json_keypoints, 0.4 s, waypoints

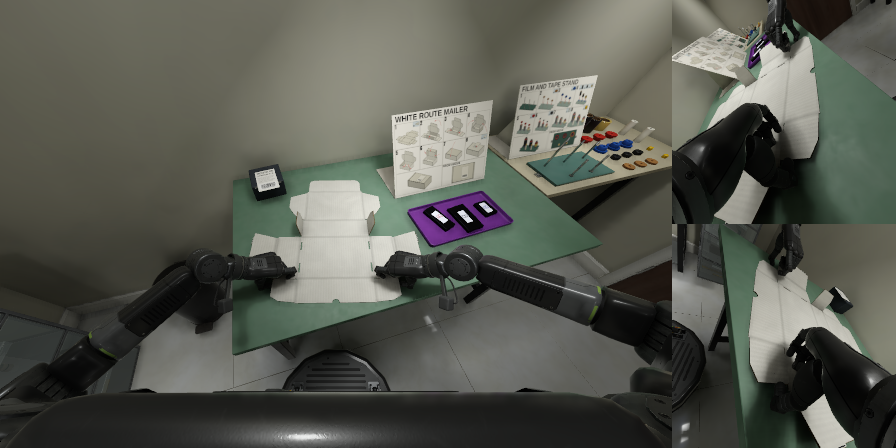R 348 -166 8, 5 13 -99, 36 92 14, 28, tips 15 16 108, 16 75 108, 6 44 74, -10 40 66, -21 39 60. L 345 167 9, 5 -12 -99, -38 92 -14, 28, tips 15 -16 108, 16 -75 108, 6 -43 74, -10 -40 66, -21 -39 60. Base. Head 0 52. Camera 69 0 643, 62 0 -79, 0 -100 0
{"right": {"points": [342.5, -181.5, 126.7, 339.7, -188.2, 4.5, 356.9, -143.8, 11.2], "thumb": [14.8, 16.2, 107.6], "index": [16.4, 74.9, 107.6], "middle": [6.3, 43.5, 74.4], "ring": [-10.1, 40.3, 66.2], "little": [-20.8, 38.8, 59.7]}, "left": {"points": [338.4, 181.5, 127.7, 335.8, 188.5, 5.6, 353.9, 144.7, 12.1], "thumb": [14.8, -16.4, 107.8], "index": [16.4, -74.9, 107.6], "middle": [6.3, -43.4, 74.4], "ring": [-9.9, -39.9, 65.9], "little": [-21.2, -39.4, 60.1]}, "base": [0.0, 0.0, 0.000], "head": [-0.001, 0.900]}

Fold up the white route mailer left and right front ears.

{"right": {"points": [342.1, -168.7, 155.5, 340.3, -172.6, 33.6, 355.9, -132.5, 39.8], "thumb": [17.9, 21.1, 105.6], "index": [16.1, 74.7, 107.8], "middle": [6.3, 43.5, 73.8], "ring": [-10.2, 40.4, 66.7], "little": [-20.4, 38.8, 59.6]}, "left": {"points": [338.2, 169.0, 156.8, 336.2, 173.6, 34.9, 352.9, 133.3, 41.1], "thumb": [17.9, -20.5, 105.3], "index": [16.1, -74.7, 107.8], "middle": [6.3, -43.4, 73.8], "ring": [-10.0, -39.9, 66.0], "little": [-20.4, -39.8, 60.4]}, "head": [0.001, 0.899]}
